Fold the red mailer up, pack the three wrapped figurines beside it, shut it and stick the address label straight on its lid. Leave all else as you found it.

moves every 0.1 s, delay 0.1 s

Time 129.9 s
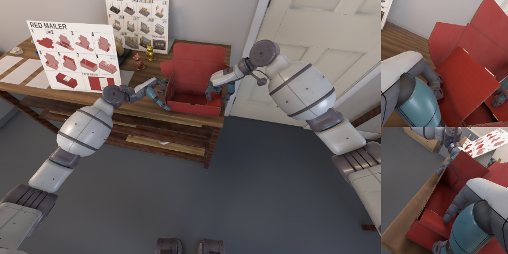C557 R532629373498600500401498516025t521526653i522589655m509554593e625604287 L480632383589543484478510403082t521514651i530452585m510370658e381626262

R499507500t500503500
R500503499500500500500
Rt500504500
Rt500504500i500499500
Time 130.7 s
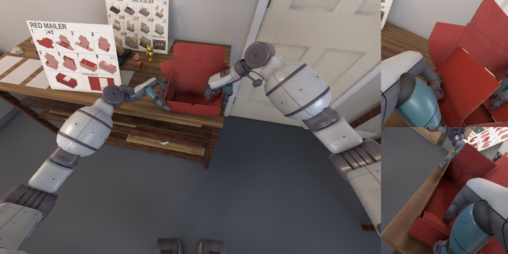C557 R533631372500600500401500517015t521531653i524579653m509554590e625604286 L480632383589543484478510403082t521514651i530452585m510370658e381626262

R501500499t503526493m500500496
R501499500t502524493i501491498m500500496 Li500501501m501509501
R501499500t502523493m500500496 Lm501510501
R502499500t502523493i501494499m500500496 Lm501511501
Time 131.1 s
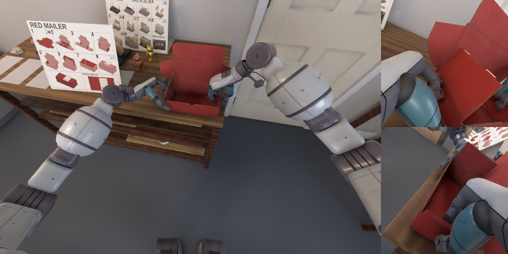C557 R534631372501600500401501516000t523541651i525567650m509554586e626604286 L479632383589543484478510403082t521514651i530453585m510371658e381626262

R502499500500500502500t502522493i501493498m500500496
R502498500501500507500t502521493i502491497m500500496
R503498499502500511500i502489496m500500496
R504498499502500513500t502521493i502488496m500501497
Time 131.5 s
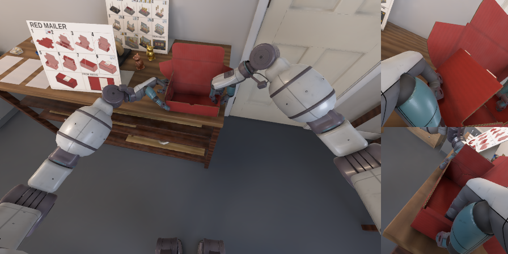C557 R535631372493600501402493516000t523544651i526569651m509554581e628606282 L479632383589543484478510403082t521515651i530453586m510371658e381626262

R504498499502500513500i502487496
R504498500502500513500i502486495m500501499
R504498500502500514500t502520493i502484494
R503499500502500514500i502482494
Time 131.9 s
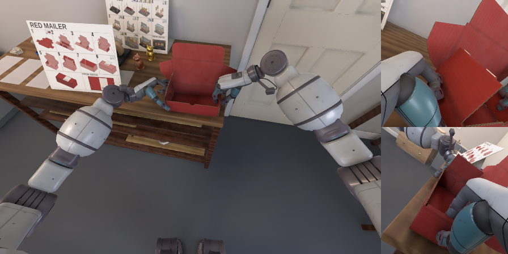C557 R536630372474597504405474516000t522546651i525570653m509556579e629610275 L480632383589543484478510403082t522515651i530453586m510371658e381626262

R503500500502500512500
R502500500502500508500
hold
hold
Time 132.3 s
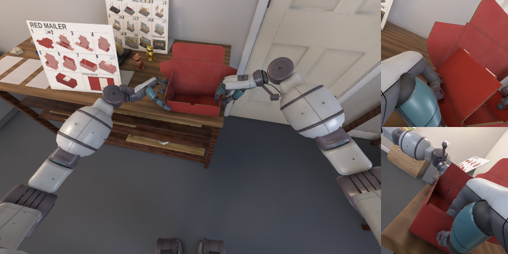C557 R537630372463593506409463515000t522546651i524570654m509556579e629614270 L480632383589543484478510403082t522515651i530453586m510371658e381626262

hold
R500502500t504516495i503485494
R500505500t503513496i502488495
R500508500t503511497i501490496
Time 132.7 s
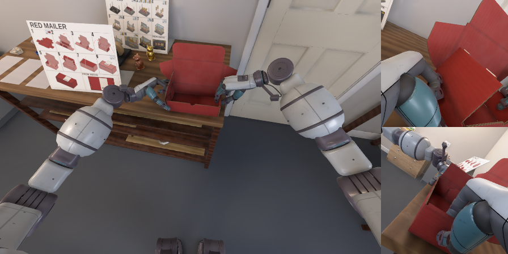C557 R537631372463593506409463515000t522546652i525571654m509556579e629614270 L480632383589543484478510403082t522515651i530453586m511371658e381626262

R500509500t503509497i501492497
R499512500t502507498i501492497
R499515500t502505499i501492498
R498517500t500505499
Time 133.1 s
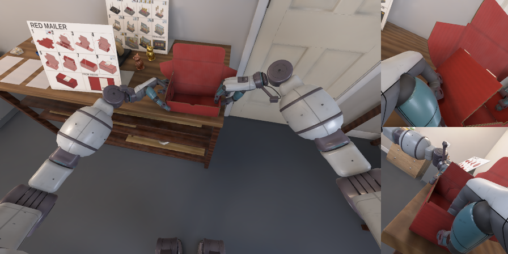C556 R537632372463592507409462515000t522548651i524573654m509556579e629615270 L480632383589543484478510403082t521515651i530453586m510371658e381626263

R498519500t500504499
R498518500i501492497
R498516500t500504499
R498510500
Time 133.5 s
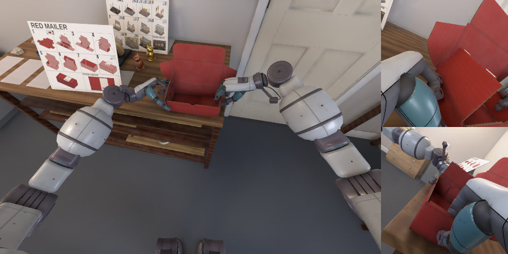C556 R537632372462592508409461515000t523547651i524572654m509557578e628615270 L480632384589543484478510403082t521514651i530453586m510371657e381626263

R498504500i501493498
R498503500
Re501498502
hold
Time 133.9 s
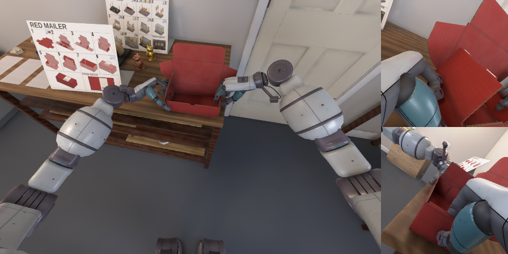C556 R537632372463593507409462515000t522547651i524572654m509556578e629614270 L480632383589543484478510403082t521514651i530453586m510371657e381626262

hold
R499507500
R499510500
R499514500
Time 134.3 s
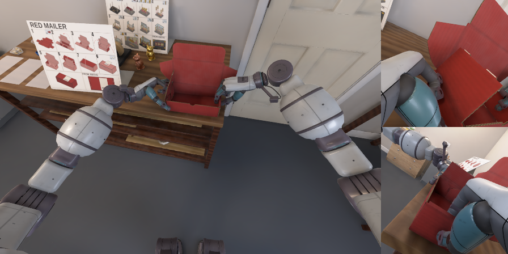C556 R537632372463592507409462515000t522547651i524572654m509556578e629614270 L480632383589543484478510403082t521514651i530453586m510371657e381626263

R499517500
R499520500
R499523500498501499500
R499526500
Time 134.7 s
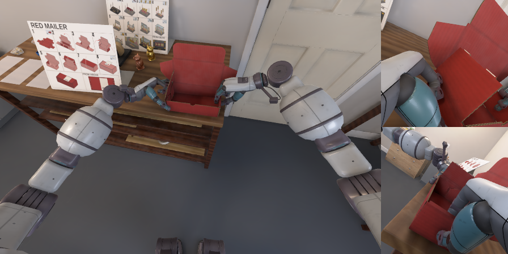C556 R537632373462592509409461515000t523547651i524572654m509557578e629614270 L480632384589543484478510403082t521514651i530453586m510371657e381626263

R499528500
R499528500
hold
R499528500
hold
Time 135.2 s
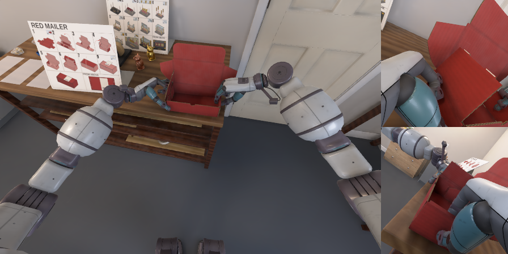C556 R538632373462592510409461515000t523547651i524573654m509558578e629615270 L480632384589543484478510403082t521514651i530453586m510370657e381626264

hold
R499523500
R499518500
R499512500
R499507500
R499502500
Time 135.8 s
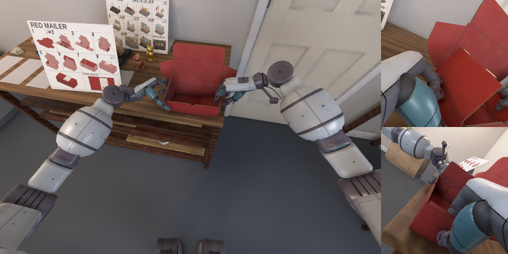C556 R537632372463592508409462516000t522547651i524573654m509557578e629614269 L480632383589543484478510403082t521515651i530453586m510371657e381626263

R500497500
R500497500
hold
hold
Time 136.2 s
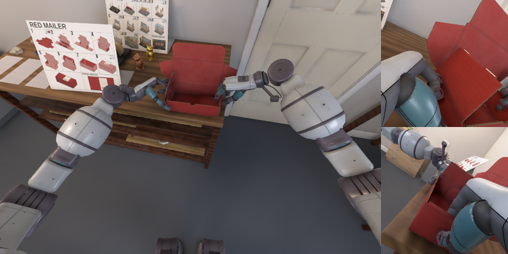C557 R537631371463593507409463516000t522546651i524572654m509556579e629614270 L480632383589543484478510403082t522515651i530453586m510371658e381626263

hold
Lt499500501m500492499
Lt499496502m500490498
Lt499496502m501489498
Lt500497501m501493498
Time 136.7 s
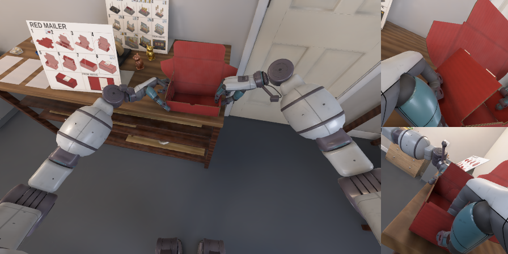C557 R537631372463593507409463516000t522546652i524572654m509556578e629613270 L480632383589543483477509403087t520515651i530453586m510361656e381626263

Lt500501499m501501501
Lt501505498m501510502
Lt501509497m500510502
Lt501506498m499511502
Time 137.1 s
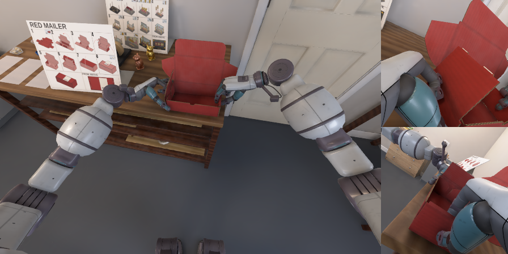C557 R537631371463593507409463516000t522546652i524572654m509556579e629614270 L480632383589543484477510403089t521519650i530453586m511365657e381626263

Lt501501500m499510502
Lt503496502i500499500m499509502
Lt502493503m499506501
Lt502490504m499504501
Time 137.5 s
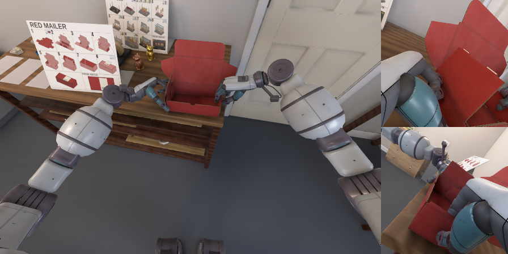C557 R537631371463593507409463516000t522546652i524572654m509556579e629613270 L480632383589543484478510403091t523522649i530453585m510369658e381626262

Lt502488504m499502500
Li500501500m499500500
hold
Lm494499498
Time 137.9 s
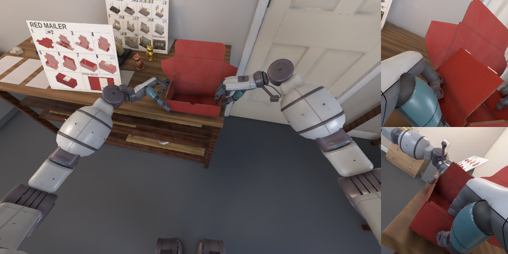C557 R537631372463593507409463516000t522546652i524572654m509556579e629613270 L480632383589543483477510403086t524515651i530453586m510365657e381626263

Lm492496497
Lm492495496
Lm494498497
Lm498503499
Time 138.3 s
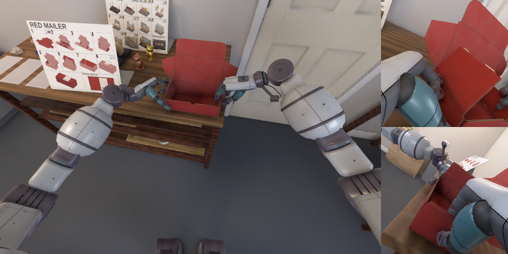C557 R537631371463593507409463516000t522546652i524572654m509556579e629613270 L480632383589543483477510403084t524512652i530453585m501361653e381626263

Lm503509501
Lm508514503
Lm508514502
Lm507514502
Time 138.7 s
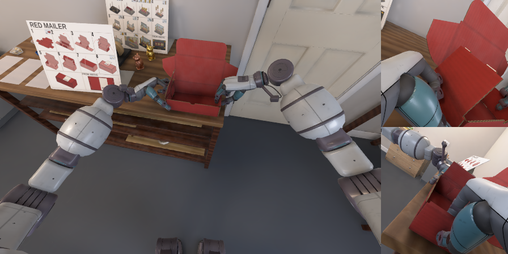C557 R537631371463593507409463516000t522546652i524572654m509556579e629613269 L480632383589543484478510403083t525514652i530453585m506367653e381626263

Rt500507498 Lm506514502
Lm503513502
Lm500512502
hold
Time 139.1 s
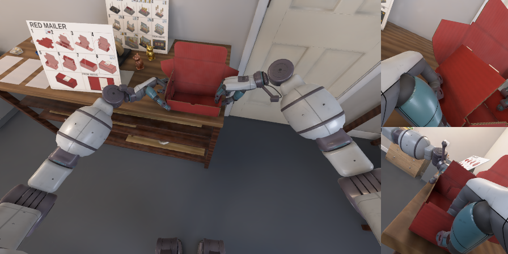C557 R537631371463593507409463516000t522545652i524571654m509556579e629614269 L479632383589543484478510403083t526516651i530453585m509371654e381626262

Lt500499500m501497500
Lm503494499
Lm504493499
Lt500499500m504496499
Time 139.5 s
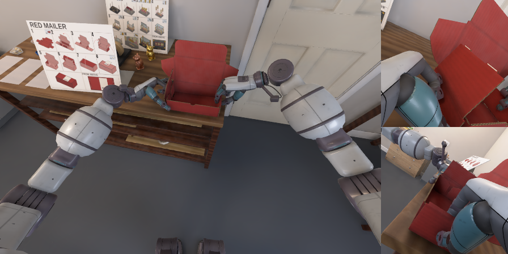C557 R537631371463593507409463516000t522545652i524571654m509556579e629614269 L480632383589543484478509403087t526516651i530453585m511364653e381626262

Lm503502500
Lm500507501
hold
hold
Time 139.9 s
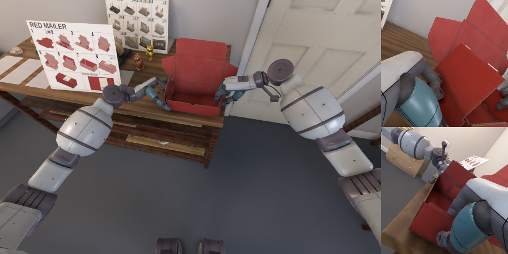C557 R537631371463593507409463516000t522546652i524571654m509556579e629614269 L480632383589543484478509403086t526516651i530453585m512365653e381626263

Li500499500m496506501
Lm494509502
Lm494512502
Li500499501m497513502
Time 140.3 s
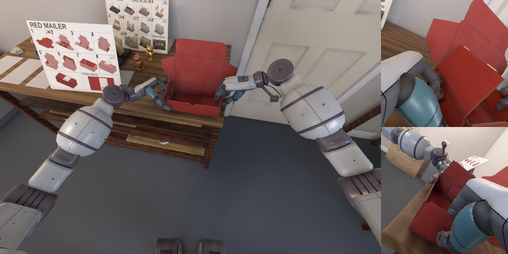C557 R537631372463593507409463516000t522546652i524572654m509556579e629614270 L480632383589543484477510403086t526517651i530453585m507368654e381626263

Lm501513501
Li500500501m505511501
hold
L500499499
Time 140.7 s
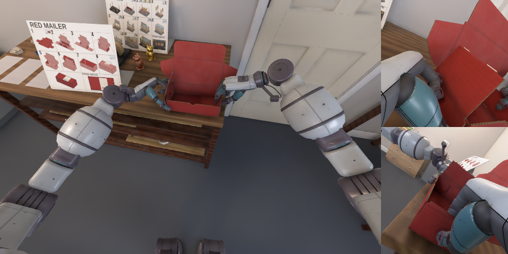C557 R537631371463593507409463516000t522546652i524572654m509556579e629614270 L480632383589543484478510403085t526517650i530452586m509372654e381626262

L501498498i500501499m501493499
Li500501498m501490498
Li500502498m501488498
Li500500499
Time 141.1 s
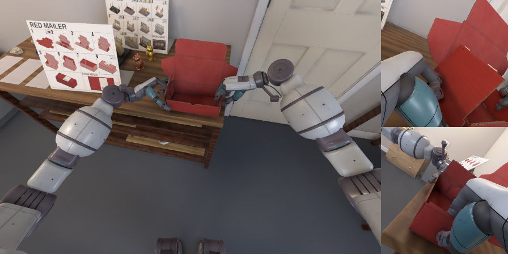C557 R537631371463593507409463516000t522546652i524572654m509556579e629614270 L480631383589543484478510403088t526516651i530453585m511362653e381626262

L500500500i500500501m499502500
Li500499502m499507501
Li500498502m499508501
Li499498502m500507502
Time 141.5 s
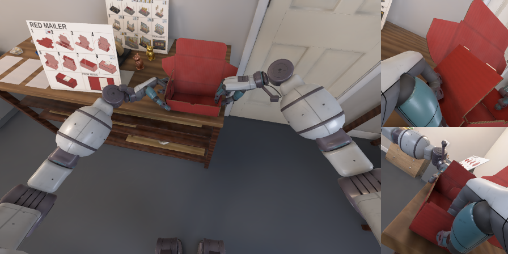C557 R537631371463593507409463516000t522546652i524572654m509556579e629614270 L480631383589543484477510403087t526516651i530453586m510364653e381626262

Lm500510502
Lm500512502
Li501501499m500513502
Li502502497m500513502
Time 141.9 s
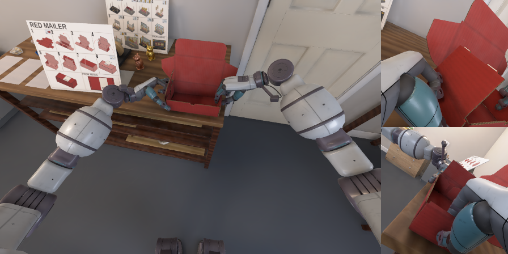C557 R537631371463593507409463516000t522546652i524572654m509556579e629614270 L480631383589543484478510403086t526517651i529452587m510369654e381626262

Li502503496
Li502503496m500509501
hold
hold
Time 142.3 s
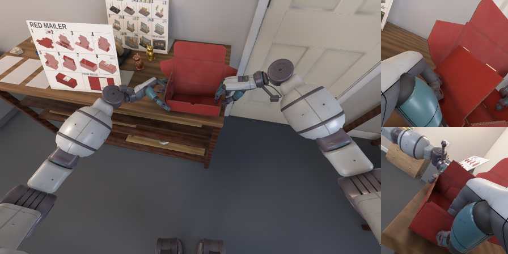C557 R537631371463593507409463516000t522546652i524572654m509556579e629614270 L480631383589543484478510403083t526517650i531455582m510372655e381626262

R499503500
R499506500
R499508500
R499511500
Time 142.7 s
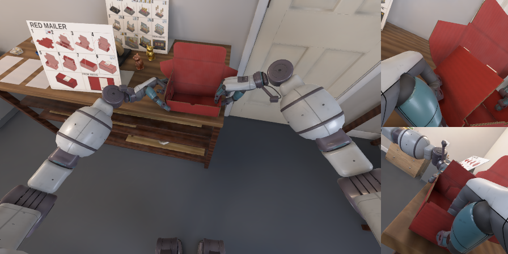C556 R537631372463593507409462516000t522546652i524572654m509556578e629614270 L480631383589543484478510403083t524517650i532455582m510372654e381626262

R499514501t501507498i501494498
R499516502t500506499i501493498
R499519501
R499522501
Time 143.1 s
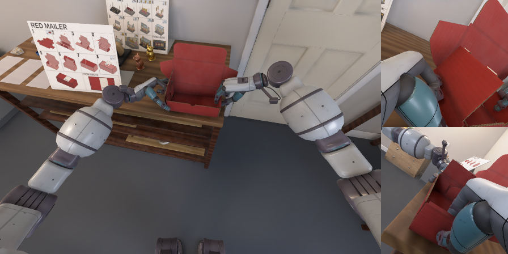C556 R537632372463592509409462516000t522546652i524572654m509557578e629615269 L480631383589543484478511403083t524517650i532455582m510371654e381626263

hold
R498522502
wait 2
Lt500499500i498498504m501490499
Lt500499500m501487497
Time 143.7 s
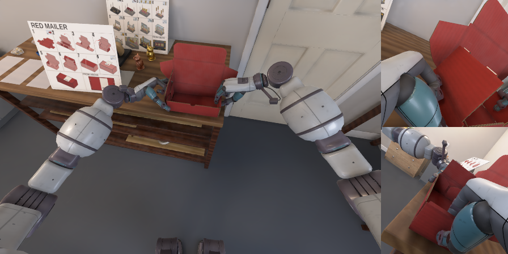C556 R537632372463592509409462515000t522547652i524572654m509557578e629615270 L480631383589543484478511403083t524516650i531455583m510370654e381626263

Lt501500500i498498503m501486497
Lt500501500i498497502m500494499
Li499497502m500502501
Lm500505502
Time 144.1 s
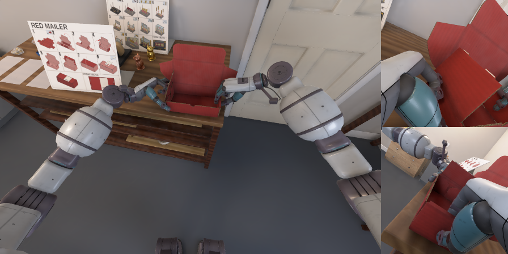C556 R537632372463592509409462515000t522547652i524572654m509557578e629615270 L480631383589543484478510403092t524517650i528452586m511358652e381626263

Lt500499500m500505501
Li501501498
Li502503497
Li502504496
Li502505497
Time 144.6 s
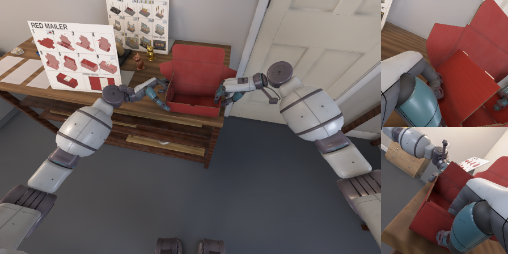C556 R537632372463592509409462515000t522547652i524572654m509557579e629615270 L480631383589543484478510403088t524517650i530453585m511363653e381626263

hold
Li499501501
Li497497504
L501503504i498495503
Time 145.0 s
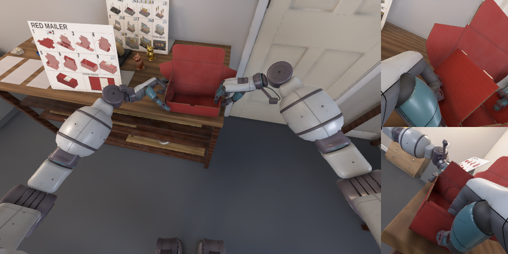C556 R537632372463592509409462515000t522547652i524572654m509557579e629615270 L480631383589543484478510403086t524517650i531456583m511363653e381626263

L501504505i498494502
L501504505i499494502
Li500496501
Li501500501
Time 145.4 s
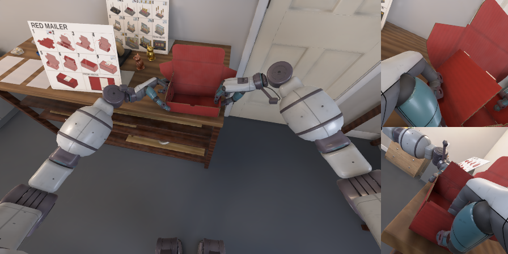C556 R537632372463592509409462515000t522547652i524572654m509557579e629615270 L480631384589543484478510403091t524517650i528449587m511363653e381626264

Li502504499
Li502506498
R499519501 Li502506498
R500514501
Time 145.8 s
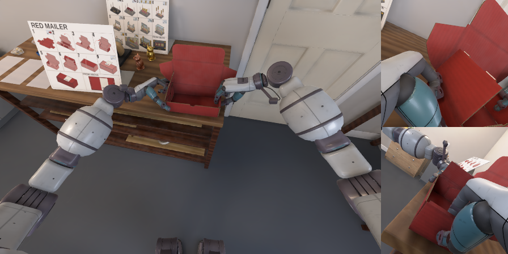C556 R537632372463592509409462515000t522547652i524572654m509557579e629615270 L480631384589543484477510403089t524517650i530453586m511363653e381626264

R500509501
R500504501 Li498497500
R500500500
R500497500 Li498495501
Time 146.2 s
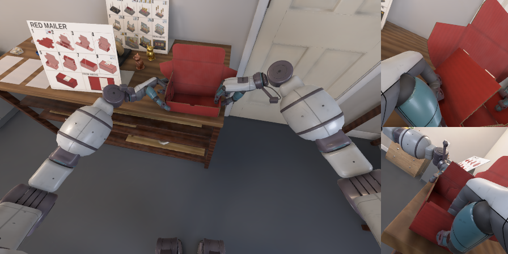C556 R537632371463593507409463516000t522546652i524572654m509556579e629614269 L480632383589543484477509403088t524517650i530454585m511363653e381626263

R500496500 Li499495501
Li500496502
Li500499501m499501501
Rt500508498i501492498 Li501504501
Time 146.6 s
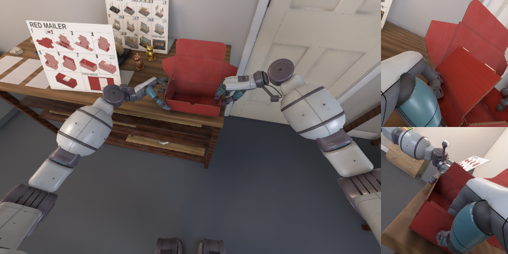C557 R537630371463593507409463516000t522546652i524572654m509556579e629614269 L480632383589543484478510403090t524517650i529449586m511363653e381626263

Li502506498m499502501
Li502506498
R500500500 L500500500i502505497
Lm501500500
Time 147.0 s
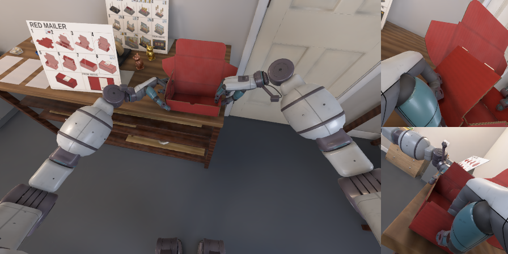C557 R537630371463593507409463516000t522546652i524572655m509556579e629614269 L480632383589543484478510403087t524517650i531455585m510364654e381626263

Li499499499m502499499
Li498495501
Li498494502
Li498494502m500500499
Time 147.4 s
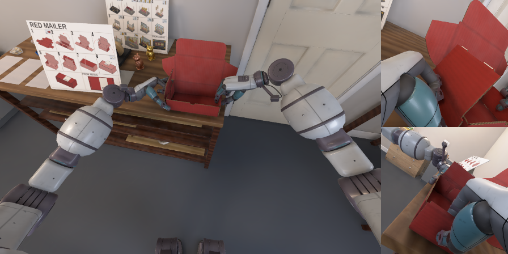C557 R537630371463593507409463516000t522546652i524572655m509556579e629614269 L480632383589543484478510403088t524517650i530454584m511363653e381626263

Li499495503m499501500
Li499498503m498502501
Li501502502m497503502
Li502505499m497504502
